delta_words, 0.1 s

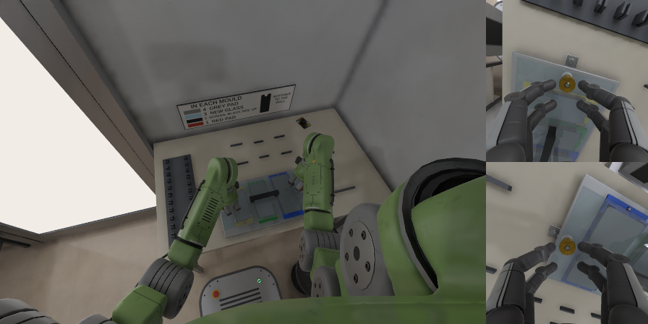R 234 786 390, 0 100 0, -76 0 -65, 33, tips 18 -24 147, 18 24 147, -18 24 146, -18 -24 147. L -59 785 301, 0 100 0, -49 0 87, 33, tips 18 24 146, 18 -25 147, -18 -24 146, -18 24 147. Base. Head -15 58. Camera 837, 0 85 53, 100 0 0

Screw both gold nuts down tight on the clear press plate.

R left 5 near 8 ccw 31 close 1t500500499i500500500m500500500r500501499 L left 7 away 7 ccw 30 open 1t500500500i500500500m500500500r500499500 B500500500
